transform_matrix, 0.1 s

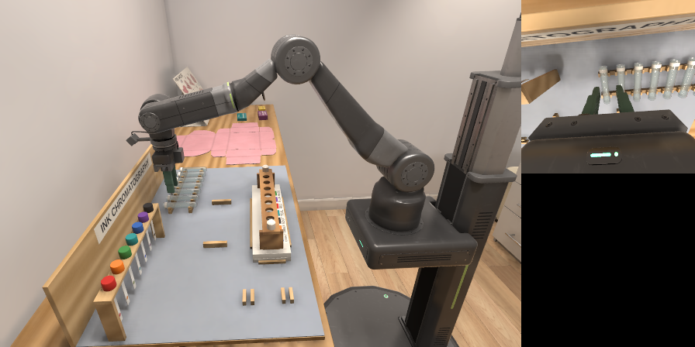R 723 -27 97, 0 -1 -100, -1 -100 1, 29. Base. Camera 479 782 539, -2 -89 -46, -100 3 -3
matrix: 1.000 -0.007 -0.003 0.723 -0.007 -1.000 -0.006 -0.027 -0.003 0.006 -1.000 0.097; gripper: 0.029
base: 0.000 0.000 0.000

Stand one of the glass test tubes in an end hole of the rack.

matrix: 1.000 -0.006 0.003 0.750 -0.006 -1.000 -0.004 -0.021 0.003 0.004 -1.000 0.079
